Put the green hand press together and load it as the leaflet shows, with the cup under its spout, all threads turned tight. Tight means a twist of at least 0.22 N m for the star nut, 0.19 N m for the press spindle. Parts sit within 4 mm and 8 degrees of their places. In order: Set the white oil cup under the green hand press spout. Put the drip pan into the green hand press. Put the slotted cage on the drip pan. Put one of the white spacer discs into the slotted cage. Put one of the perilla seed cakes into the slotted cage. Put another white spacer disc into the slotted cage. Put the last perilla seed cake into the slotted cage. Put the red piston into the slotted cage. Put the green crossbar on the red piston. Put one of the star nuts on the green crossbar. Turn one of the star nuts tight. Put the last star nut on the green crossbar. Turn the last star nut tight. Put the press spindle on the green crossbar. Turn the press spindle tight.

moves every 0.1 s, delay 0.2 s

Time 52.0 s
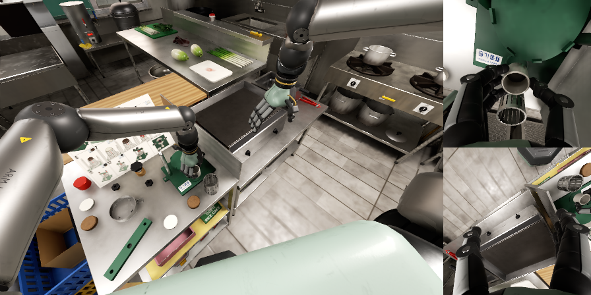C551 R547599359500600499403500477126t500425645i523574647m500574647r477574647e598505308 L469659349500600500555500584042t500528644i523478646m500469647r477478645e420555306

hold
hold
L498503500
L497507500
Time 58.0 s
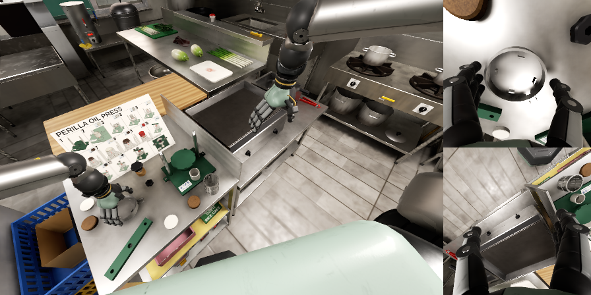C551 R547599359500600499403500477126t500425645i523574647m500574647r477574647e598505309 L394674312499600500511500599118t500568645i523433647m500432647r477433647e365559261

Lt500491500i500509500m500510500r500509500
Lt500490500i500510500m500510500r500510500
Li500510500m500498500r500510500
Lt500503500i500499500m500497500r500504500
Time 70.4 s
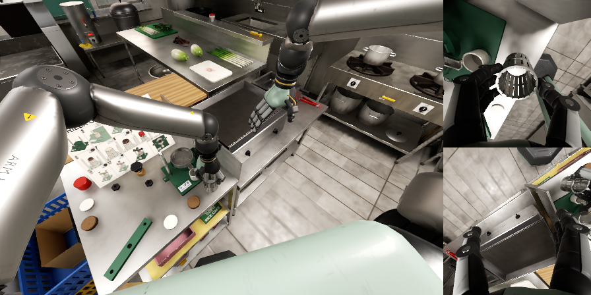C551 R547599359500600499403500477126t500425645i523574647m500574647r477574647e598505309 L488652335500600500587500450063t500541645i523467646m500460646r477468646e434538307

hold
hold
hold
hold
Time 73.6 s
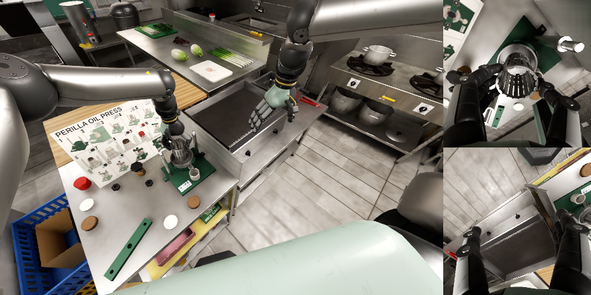C551 R547599359500600499403500477126t500425645i523574647m500574647r477574647e598505308 L452637366500600500598500482063t500541645i523467646m500460646r477468646e422534304

L499506498
L499505499
L499503498
L500501498
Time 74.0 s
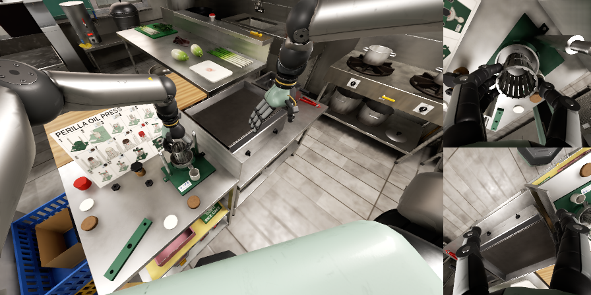C551 R547599359500600499403500477126t500425645i523574647m500574647r477574647e598505308 L452641366500600500598500483063t500541645i523467646m500460646r477468646e422536304

hold
L499498498
hold
L499499498t500484498i500508499m500511499r500507499
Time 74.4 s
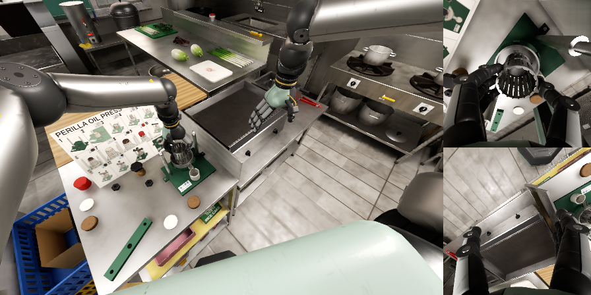C551 R547599359500600499403500477126t500425645i523574647m500574647r477574647e598505308 L452642366500600500598500483063t500541645i523467646m500460646r477468646e422537305

Lt500495500i500503500m500504500r500502500
Lt500501500i500499500m500499500r500499500
hold
Lt500501500i500499500m500499500r500499500
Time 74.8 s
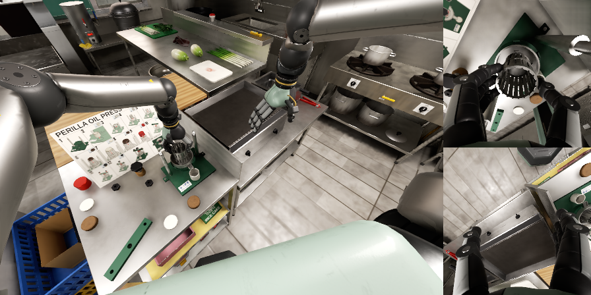C551 R547599359500600499403500477126t500425645i523574647m500574647r477574647e598505308 L452642366500600500598500483065t500542645i523466647m500459647r477467646e422537305

Li500499500m500499500r500499500
L499499498500499500500t500503500i500497500m500497500r500497500
Lt500507500i500490500m500493500r500490500
Lt500509500i500488500m500493500r500488500
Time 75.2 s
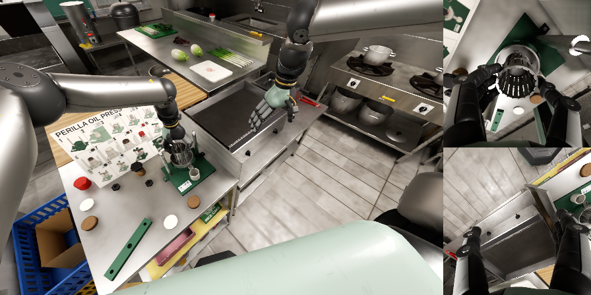C551 R547599359500600499403500477126t500425645i523574647m500574647r477574647e598505308 L452642366500600500599500483068t500543645i523465646m500457647r477465646e422537305

Lt500505500i500491500m500496500
Lt500501500m500499500
L500497499m500502500
L500492499500501500500
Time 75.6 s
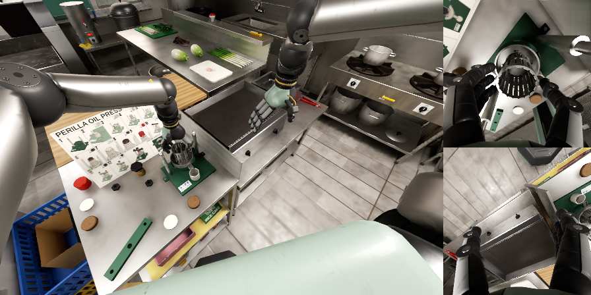C551 R547599359500600499403500477126t500425645i523574647m500574647r477574647e598505309 L452642366500600500599500483080t500550645i523454647m500452647r477454646e422537305

L499483498t500496500i500502500m500502500r500502500
L499469496500499500500t500498500i500501500m500501500r500501500
L498457491500497500500t500492500i500504500m500503500r500504500
L498453482500494500500t500499500i500501500m500502500r500501500
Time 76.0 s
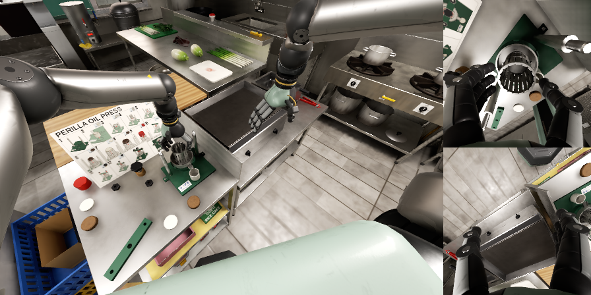C551 R547599359500600499403500477126t500425645i523574647m500574647r477574647e598505308 L452634365500600500599500483076t500547645i523455647m500453647r477455646e421532303

L497459474500491500500t500497500i500503500m500502500r500503500
L496473469499490500500t500501500i500499500r500500501
L496488469499489500500
L498498472499490500500i500499500r500499500
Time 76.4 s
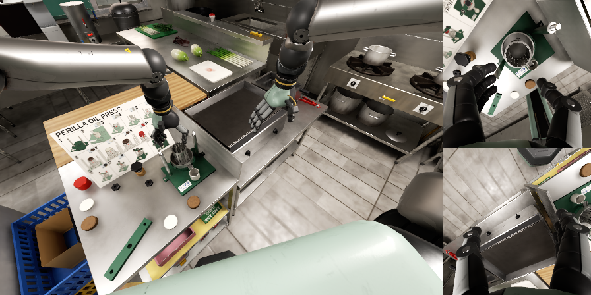C551 R547599359500600499403500477126t500425645i523574647m500574647r477574647e598505309 L451617356500600501600501495072t500545645i523457647m500455647r477457646e412521297

L498505469500489500500
L497515460500484500500
L496523452500479499500
L496530450500478499500
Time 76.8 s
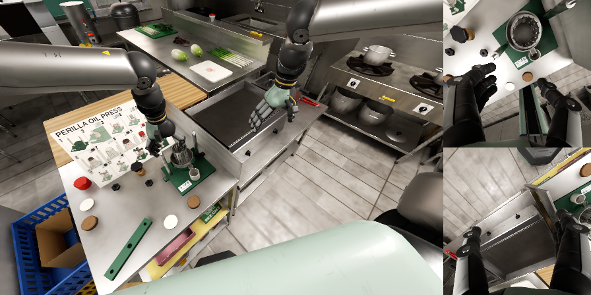C551 R547600359500600499403500477126t500425645i523574647m500574647r477574647e598505308 L450620341499600500599501515072t500545645i523456647m500455647r477456647e401522292

L496534452499478500500
L497533460499481500500
L498529469500484500500
L499523475500488500500
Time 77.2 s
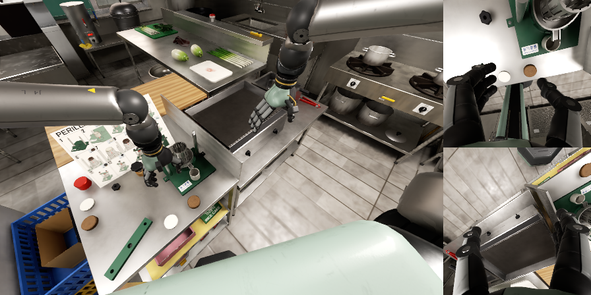C551 R547599359500600499403500477126t500425645i523574647m500574647r477574647e598505309 L449635322500600500589500546072t500545645i523456647m500455647r477456647e392532290

L499524476500488500500e495515500
L498532470500485500500e495521500
L497540465500483500500e494528500
L497543465500484500500e496535500
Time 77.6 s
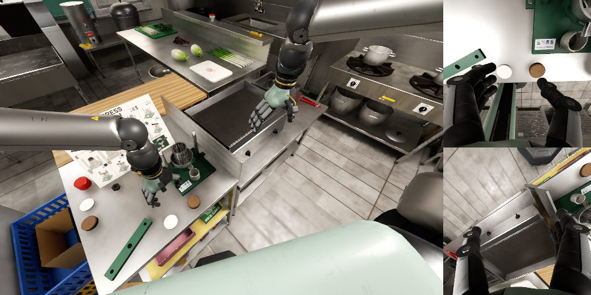C551 R547599359500600499403500477126t500425645i523574647m500574647r477574647e598505309 L448647311500600500577500563072t500545645i523456647m500455647r477456647e388540289

L498540472500487500500e496532499
L498533482500491500500
L499523490500495500500
L500515495500498500500
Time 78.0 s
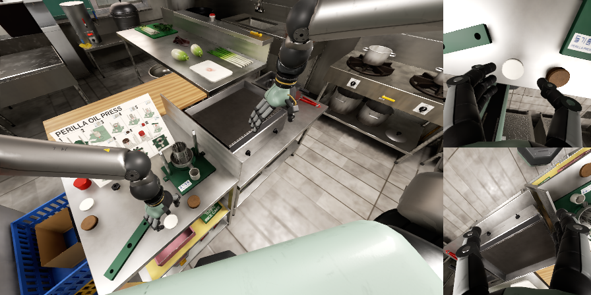C551 R547599359500600499403500477126t500425645i523574647m500574647r477574647e598505309 L447665299500600500563500578072t500545645i523456647m500455647r477456647e387553289

L500508497
hold
hold
hold
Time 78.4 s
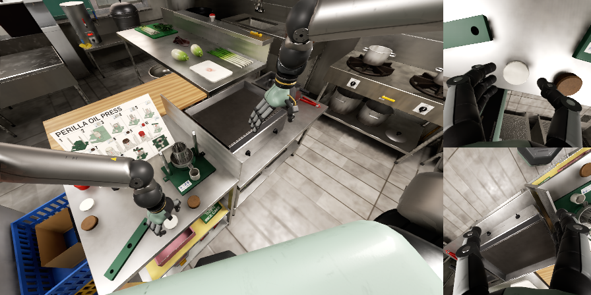C551 R547599359500600499403500477126t500425645i523574647m500574647r477574647e598505309 L447669298500600499561501579072t500545645i523456647m500455647r477456647e387557289

hold
hold
L500500500
hold
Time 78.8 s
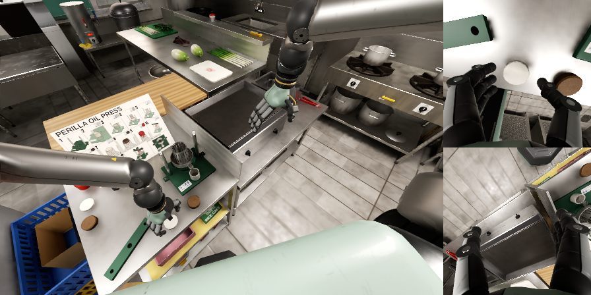C551 R547599359500600499403500477126t500425645i523574647m500574647r477574647e598505309 L447669298500600500562500579072t500545645i523456647m500455647r477456647e387557289

L500500500
hold
hold
L500508497t500499500i500501500m500501500r500501500
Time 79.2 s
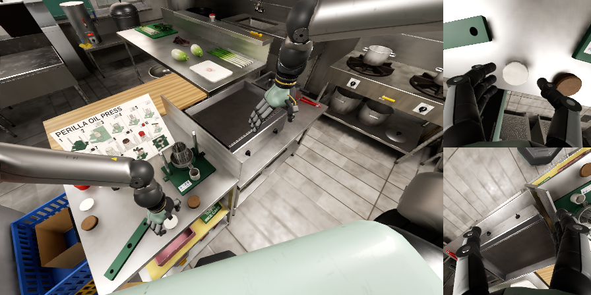C551 R547599359500600499403500477126t500425645i523574647m500574647r477574647e598505309 L447669298500600500562500579072t500545645i523456647m500455647r477456647e387557289

L500516496
L500515497t500495500i500503500m500503500r500503500
L499511498501500500500t500497500
L500507498t500495500i500506500m500506500r500506500
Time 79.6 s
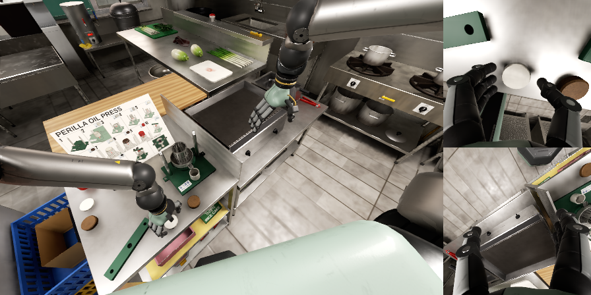C551 R547599359500600499403500477126t500425645i523574647m500574647r477574647e598505309 L447675298500600499561501579070t500544645i523457647m500456647r477457647e388561290

L500504498t500493500i500508500m500508500r500508500
Lt500490500i500511500m500511500r500511500
Lt500488500i500512500m500512500r500512500
Lt500495500i500502500m500503500r500502500
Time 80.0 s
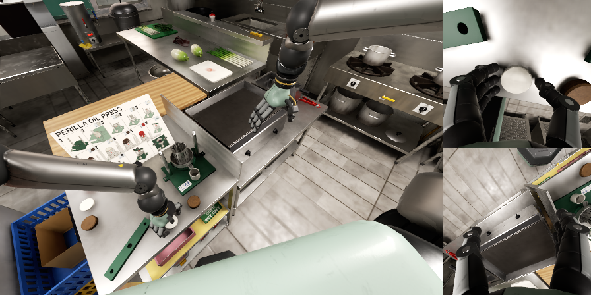C551 R547599359500600499403500477126t500425645i523574647m500574647r477574647e598505309 L447677298500600500562500579058t500539645i523464647m500463647r477464647e388562290

Lt500496499i500500499r500500499
Lt500493498i500500499m500504499r500500499
Lt500490498i500503499m500506499r500503499
Lt500491498
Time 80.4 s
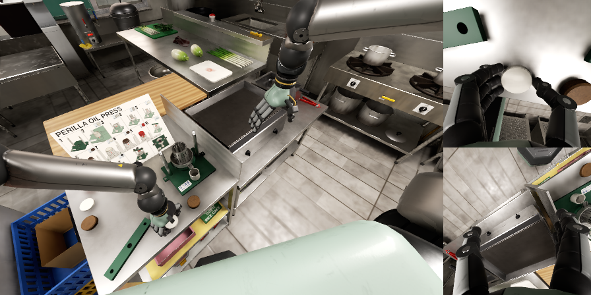C551 R547599359500600499403500477126t500425645i523574647m500574647r477574647e598505309 L447677298500600500561500579053t500535645i523469646m500464647r477468646e388562289

L499498499t500489498i500504500m500509499r500504500
L499495499i500504500m500510499r500504500
L500489499m500512499r500505500
L500485499t500490498
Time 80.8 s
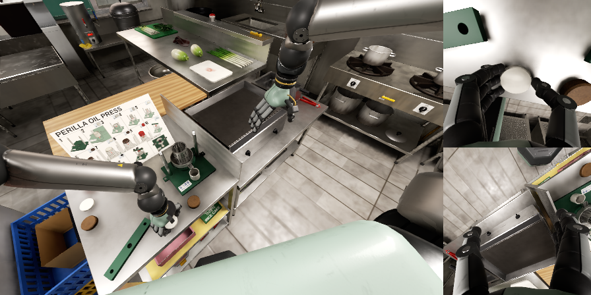C551 R547599359500600499403500477126t500425645i523574647m500574647r477574647e598505309 L447676298500600500561500579052t500533645i523471646m500464647r477471646e388562289

L500485499
L500487499
L500493499
L499498499
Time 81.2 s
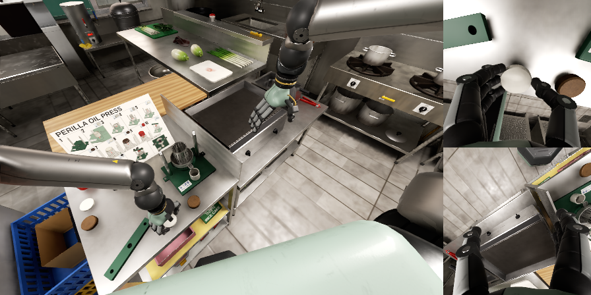C551 R547599359500600499403500477126t500425645i523574647m500574647r477574647e598505309 L447670298500600500562500579051t500533645i523472646m500464647r477471646e387558289

hold
hold
L500494500
L500487504500498500500
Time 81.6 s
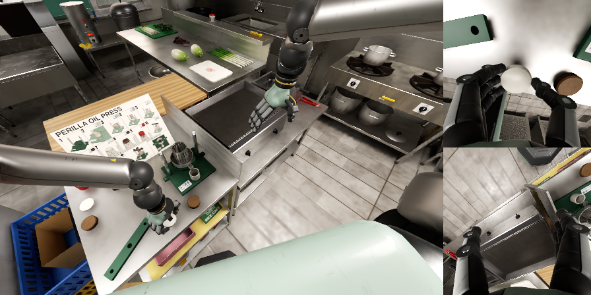C551 R547599359500600499403500477126t500425645i523574647m500574647r477574647e598505309 L447669298500600500561500579051t500533645i523472646m500464647r477471646e387557289

L501478513500495500500e501483502
Re498500502 L502471522500492500500e504477503
L502464532500489500500
L503461538500487500500
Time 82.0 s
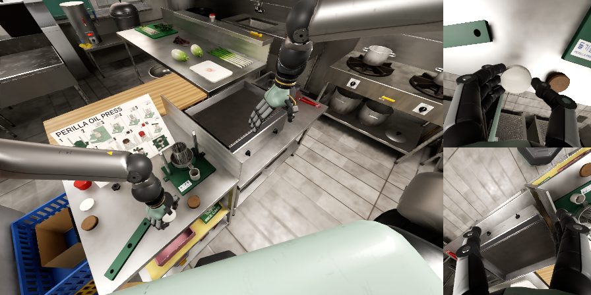C551 R547599359500600499403500477126t500425645i523574647m500574647r477574647e598505309 L448661304500600500556500583051t500533645i523472646m500464647r477471646e387551290

L503467534500488500500
L502474528500490500500
L501477525500491500500
L501477527500491500500
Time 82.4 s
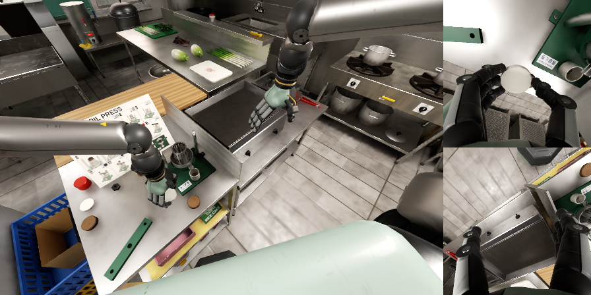C551 R547599359500600499403500477126t500425645i523574647m500574647r477574647e598505309 L449646318500600500540500592051t500533645i523472646m500464647r477471646e390542291

L502473535500488501500
L503470544500485501500e523483512
L504473549500485500500e529477513
L504478548501486500500e532483514
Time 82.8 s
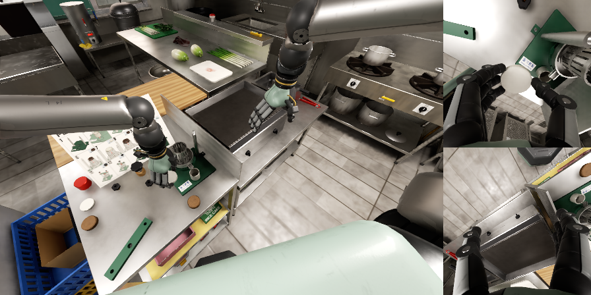C551 R547599359500600499403500477126t500425645i523574647m500574647r477574647e598505309 L450635334500600500523500597051t500533645i523472646m500464647r477471646e396536294

L503485540501488500500e528494513
L502493530501491500500
L501499527501492500500
L500501527501493500500
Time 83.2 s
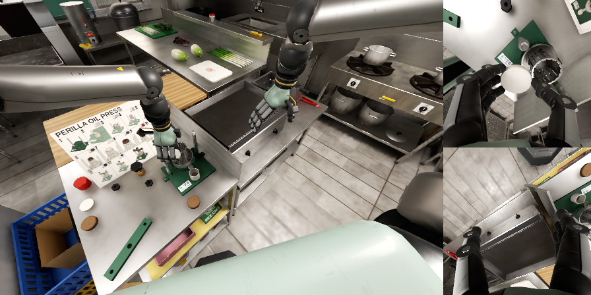C551 R547599359500600499403500477126t500425645i523574647m500574647r477574647e598505308 L452628352500600500504500600051t500533645i523472646m500464647r477471646e407531299

L501502526500493500500
L502503522500494501500
L501504514501496501500
L499504506501498500500
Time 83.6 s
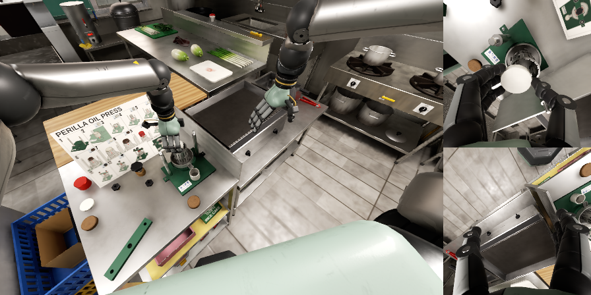C551 R547599359500600499403500477126t500425645i523574647m500574647r477574647e598505308 L453629364500600499494501600051t500533645i523472646m500464647r477471646e418535303

L498503501
hold
hold
L500499498
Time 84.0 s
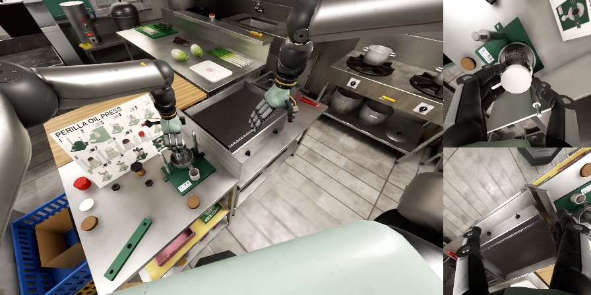C551 R547599359500600499403500477126t500425645i523574647m500574647r477574647e598505308 L452631366500600500492500600051t500533645i523472646m500464647r477471646e419536304

hold
hold
hold
L499499497
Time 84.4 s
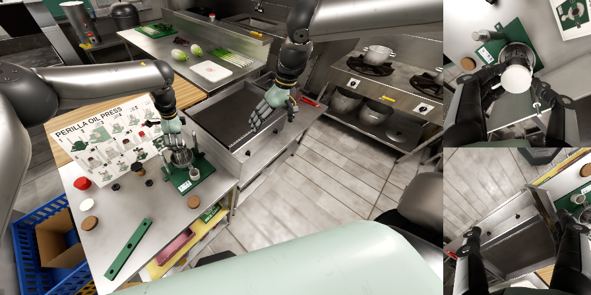C551 R547599359500600499403500477126t500425645i523574647m500574647r477574647e598505308 L453631366500600500492500600051t500533645i523472646m500464647r477471646e419536304

hold
hold
hold
L499503498
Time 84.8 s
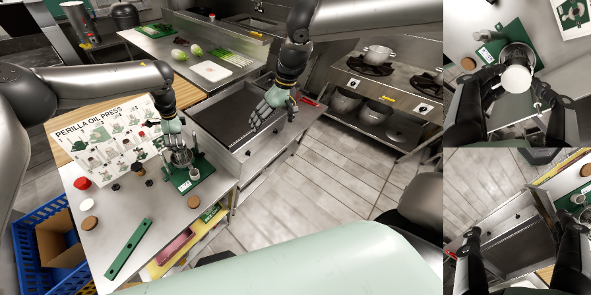C551 R547599359500600499403500477126t500425645i523574647m500574647r477574647e598505309 L453631366500600500492500600051t500533645i523472646m500464647r477471646e419536304

L499507498
L499509499
L499509499
L499508498
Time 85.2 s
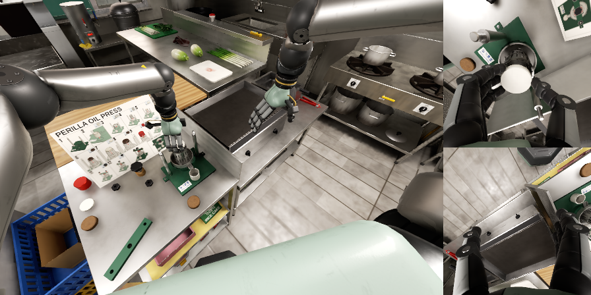C551 R547599359500600499403500477126t500425645i523574647m500574647r477574647e598505308 L453633366500600500492500600051t500533645i523472646m500464647r477471646e419538304

L499506498
hold
hold
hold
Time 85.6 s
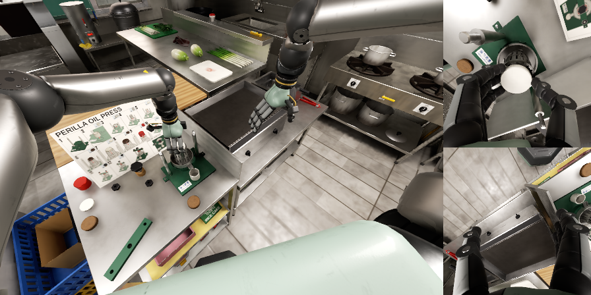C551 R547599359500600499403500477126t500425645i523574647m500574647r477574647e598505309 L452636366500600500492500600051t500533645i523472646m500464647r477471646e419540305

L499500498500499500500t500495499i500502499m500506499r500502499
Lt500499500i500501500m500501500r500500501
Lt500501500i500499500m500499500r500499500
hold
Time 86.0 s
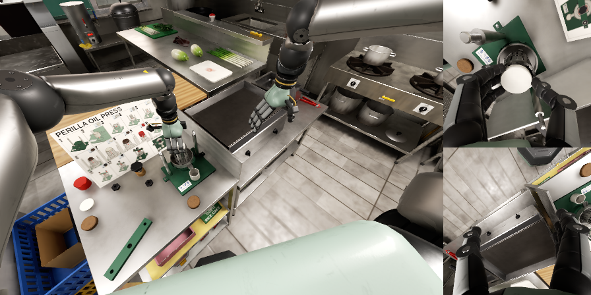C551 R547599359500600499403500477126t500425645i523574647m500574647r477574647e598505309 L452636366500600500491500600053t500534645i523472646m500464647r477472646e419540305

Lt500501500i500498500m500499500r500498500
L500499499i500498500m500498500r500497500
L499494499t500505500i500493500m500495500r500493500
L499489498t500507500i500490501m500494500r500490501
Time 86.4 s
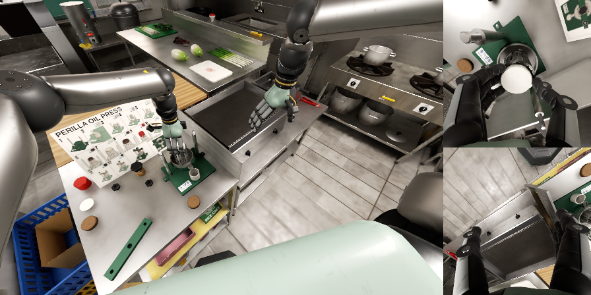C551 R547599359500600499403500477126t500425645i523574647m500574647r477574647e598505309 L452636366500600500491500600056t500536645i523471646m500462647r477470646e420540305

L499487498t500505500m500496500
L499490498m500499499
L499494499m500501500r500498500
Lm500502500
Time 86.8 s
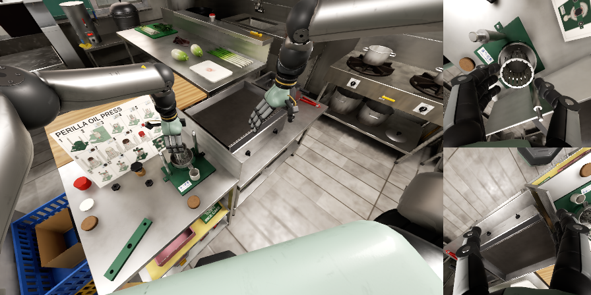C551 R547599359500600499403500477126t500425645i523574647m500574647r477574647e598505309 L452632366500600500491500600065t500541645i523462647m500458647r477461647e419537304

Lm500502500
L499499498
hold
hold
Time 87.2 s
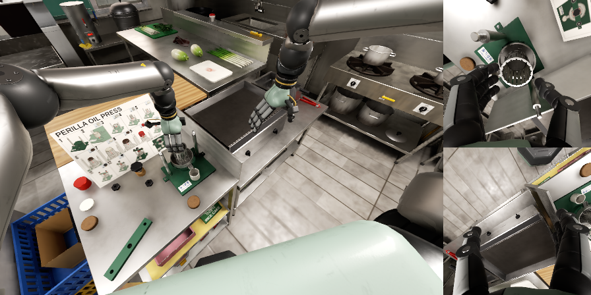C551 R547599359500600499403500477126t500425645i523574647m500574647r477574647e598505308 L452631366500600500491500600063t500541645i523461647m500460647r477461647e419537304

hold
L499499498
hold
hold
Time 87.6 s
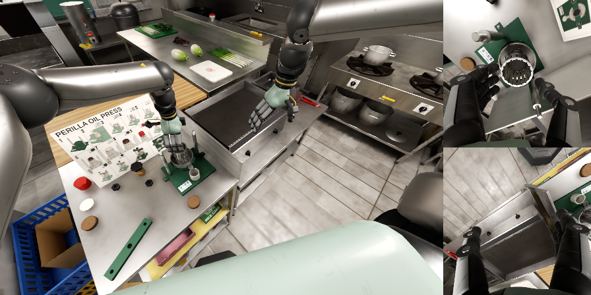C551 R547599359500600499403500477126t500425645i523574647m500574647r477574647e598505309 L452631366500600500491500600063t500541645i523461647m500460647r477461647e419537304

L499494497
L501489493500501500500t500502500i500498500m500499500r500498500
L505487482500503500500t500505500i500495500m500496500r500495500
L508489472500504500500
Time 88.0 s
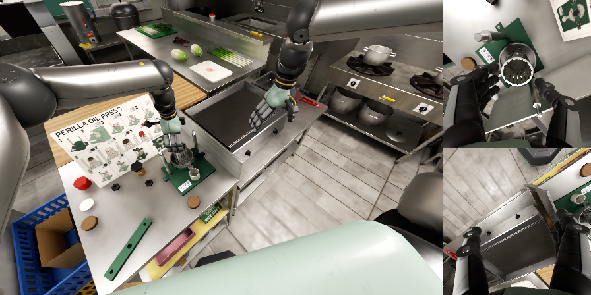C551 R547599359500600499403500477126t500425645i523574647m500574647r477574647e598505308 L453629365500600500492500600063t500541645i523461647m500460647r477460647e418535303

L508493473501504500500r500497500
L507499476500504499500
L510508470499505499500e492500497
L512516462499507500500
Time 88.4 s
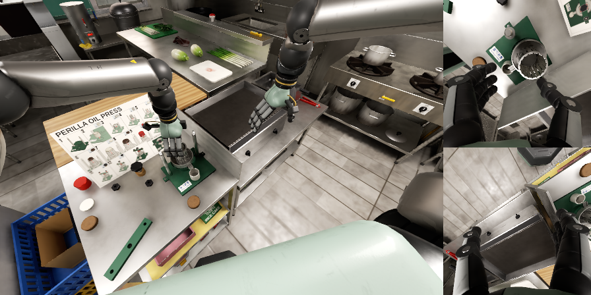C551 R547599359500600499403500477126t500425645i523574647m500574647r477574647e598505309 L456626355500600501498499600071t500545645i523457647m500456647r477456647e411532301

L514525457500509500500
L514530458500509499500
L511527466500507499500
L507522474500506500500
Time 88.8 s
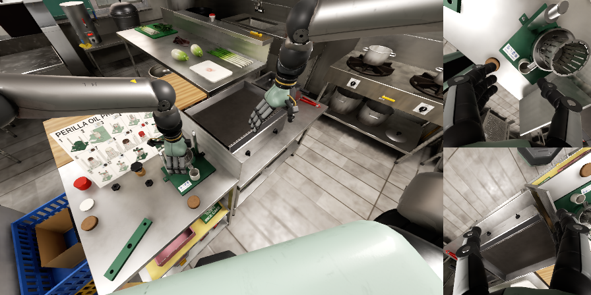C551 R547599359500600499403500477126t500425645i523574647m500574647r477574647e598505309 L462637338500600500510500599071t500545645i523456647m500456647r477456647e407536300

L507523477500505500500
L508529475500506500500
L509535473500506500500
L509540471500506500500
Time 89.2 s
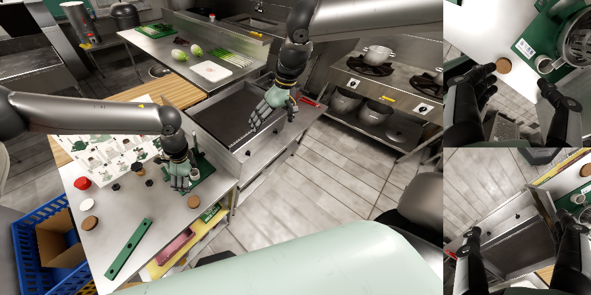C551 R547599359500600499403500477126t500425645i523574647m500574647r477574647e598505309 L466649327500600500519500598071t500545645i523456647m500456647r477456647e407543301

L506536478500505499500
L503528488500503499500e505517502
L501518495
L500510497
